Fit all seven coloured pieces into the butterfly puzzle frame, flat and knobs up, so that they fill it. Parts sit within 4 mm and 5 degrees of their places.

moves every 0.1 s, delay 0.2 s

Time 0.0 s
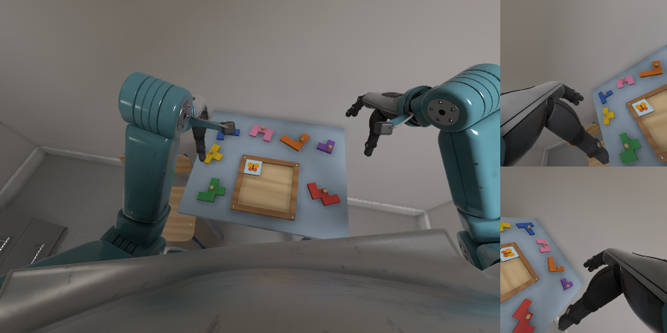C561 R565598327500600500492500600096t515488623i521606624m504606625e602593257 L471597324500600500508500400096t515512623i521394624m504394625e444602262

hold
R499503502500501500500t500506501i500494501m500494500 L497500502
R498507505500502500500t500511501i500489501m500488500 L493501504500501500500e490499503
R495517514500505500500t500511501i500488501m500488500 L482503511500502500500e473497507
R492531526500509500500t500512500i500488500m500488500 L468505520500503500500e454493510
R488543536500513500500t500512500i500489500m500488500 L456507527500505500500e439488511
R486549541501515500500t500512500i500489500m500488500 L450508530500506499500e438484507
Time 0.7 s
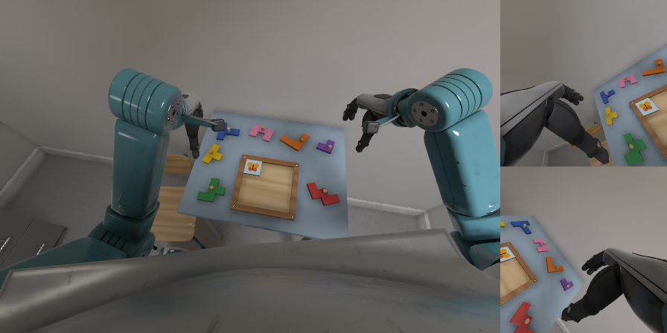C561 R562608336500600499502501600073t515503624i521590626m504591625e598595258 L461599331499600500504500400096t515512623i521394624m504394625e433601265

R486549540501515500500t500512500i500489500m500488500 L447508532500505499500e452486501
R488546537501513499500t500511500i500489500m500488500 L447508532501505500500
R491535528501510499500t500510500i500488500m500488500 L450508530501506500500
R494521517501506500500t500509500i500489500m500489500 L453507528501505500500
R497509508501503500500t500509500i500494500m500495500 L464505521500503500500
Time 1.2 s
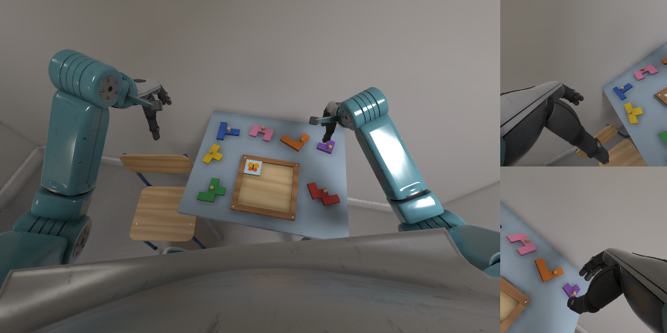C561 R556631354500600499525501597037t515520624i521572626m504572625e582601266 L434603348500600500493500400096t515512623i521394624m504394625e409593267

R500503502t500499500m500499500 L479503512500502500500
Rt501509498i500492498m500496499 L491501506501501500500
Rt500502500i500498500m500498500
Rt500506499i500496499m500498499
Rt501513497i500493498m500496499
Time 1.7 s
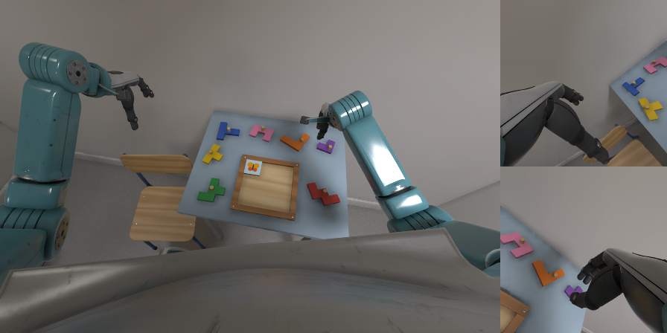C561 R556632355500600500526500596022t516528624i521564625m504566625e580601267 L426604353500600500491500400096t515512623i521394624m504394625e405590268

Rt500499500i500502500m500500501
Rm500501501
Rt499493502
R500499500e501505502 L500499500e499504503
Re501509503 Le499507505
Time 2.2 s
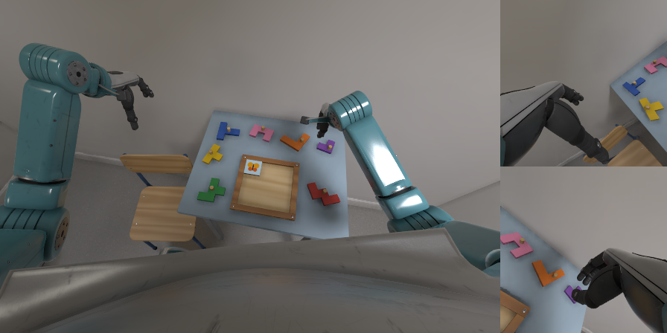C561 R556632355500600500526500596023t515528624i521566625m504566626e580601267 L426604353500600500491500400096t515512623i521394624m504394625e405590268

Re501510504 L500499500e499508506
Re501510505 Le498508507
Re501513506 Le498510508
R500499501e501515507 Le498511509
Re501516508 Le498512510
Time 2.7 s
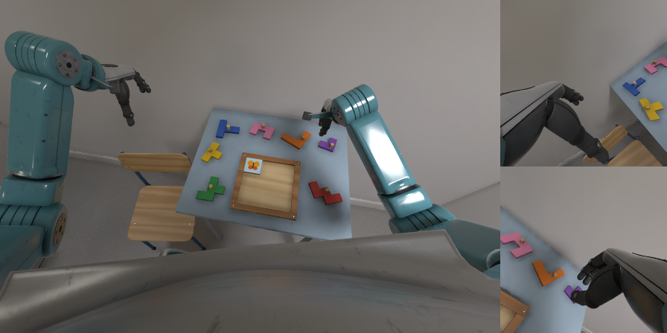C561 R556624354500600500526500596024t515527624i521566625m504566626e581599268 L426597352500600500491500400096t515512623i521394624m504394625e404587270

Re501517509 Le498512511
Re501517510 Le499513512
Re501517510 L500499500e499512513
R500499500e500517511 Le499512513
Re500517511 Le499512513
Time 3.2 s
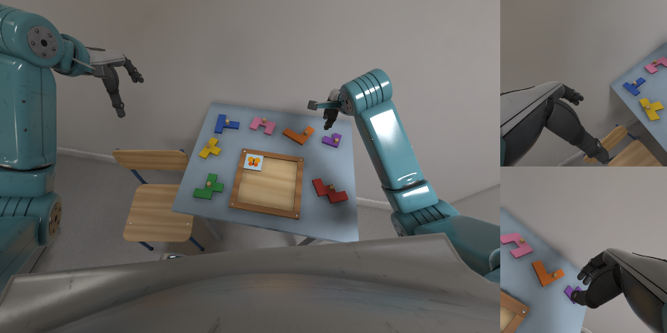C561 R556615352500600500526500597024t515527624i521566625m504566626e582598270 L426587349500600500491500400096t515512623i521394624m504394625e404584274

Re500517512 Le499511513
Re500516512 Le499511513
Re500516513 Le499511513
Re499516513 Le499511514
R500500500e499516514 L500500500e499510514
